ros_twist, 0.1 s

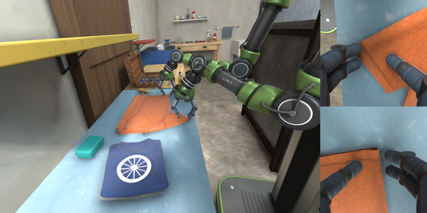R 583 -323 24, 0 0 -100, -99 -13 0, 30, tips 0 -24 146, 12 23 146, -12 23 147. L 449 -34 24, 0 0 -100, 99 14 0, 32, tips 0 25 146, 12 -24 147, -12 -24 146. Base. Camera 393 623 389, 23 -87 -43, -97 -22 -6

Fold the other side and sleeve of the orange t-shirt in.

right_twist: {linear: {x: 0.000, y: 0.003, z: -0.006}, angular: {x: 0.00, y: 0.00, z: 0.00}}
right_gripper: {position: 0.030}
right_thumb: {thumb_x: 0.000, thumb_y: 0.000, thumb_z: 0.000}
right_index: {index_x: 0.000, index_y: 0.000, index_z: 0.000}
right_middle: {middle_x: 0.000, middle_y: 0.000, middle_z: 0.000}
left_twist: {linear: {x: 0.004, y: -0.003, z: -0.009}, angular: {x: 0.00, y: 0.00, z: 0.00}}
left_gripper: {position: 0.032}
left_thumb: {thumb_x: 0.000, thumb_y: 0.000, thumb_z: 0.000}
left_index: {index_x: 0.000, index_y: 0.000, index_z: 0.000}
left_middle: {middle_x: 0.000, middle_y: 0.000, middle_z: 0.000}
cmd_vel: {linear: {x: 0.000, y: 0.000}, angular: {z: 0.00}}
